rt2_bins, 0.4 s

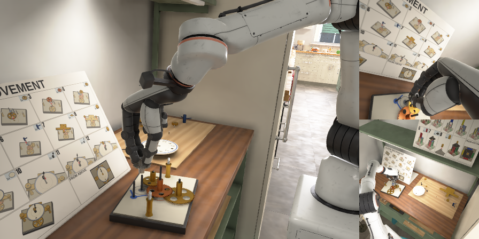R 520 391 110, 1 -2 -100, 95 -33 1, 4, tips 22 52 177, 34 76 178, 9 77 178, -14 58 88, -30 57 80. Camera 186 928 390, 40 -87 -29, -90 -44 7

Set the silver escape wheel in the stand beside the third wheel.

0 128 126 126 127 128 127 255 128 128 128 128 128 128 128 128 128 128 128 128 128 128 128
